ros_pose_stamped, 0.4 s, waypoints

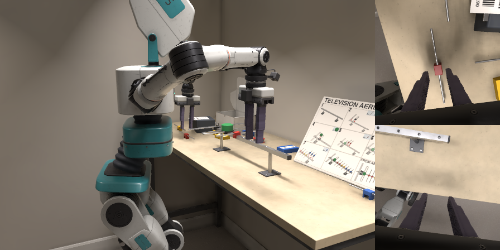R 400 -300 180, 0 0 -100, 35 -94 0, 46. L 218 413 66, -5 -2 -100, 94 33 -6, 38. Base. Camera 122 -1351 452, 6 98 -21, 100 -6 -1
right_pose: {position: {x: 0.4002, y: -0.2995, z: 0.1795}, orientation: {x: -0.984, y: -0.178, z: 0.001, w: 0.001}}
right_gripper: {position: 0.0458}
left_pose: {position: {x: 0.2182, y: 0.4128, z: 0.0662}, orientation: {x: -0.578, y: -0.816, z: 0.022, w: 0.017}}
left_gripper: {position: 0.0378}
base: {forward: 0.0000, left: 0.0000, turn_left: 0.000}

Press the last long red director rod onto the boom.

right_pose: {position: {x: 0.4001, y: -0.2995, z: 0.1795}, orientation: {x: -0.984, y: -0.178, z: 0.001, w: 0.001}}
left_pose: {position: {x: 0.2184, y: 0.4135, z: 0.0273}, orientation: {x: -0.574, y: -0.818, z: 0.023, w: 0.017}}
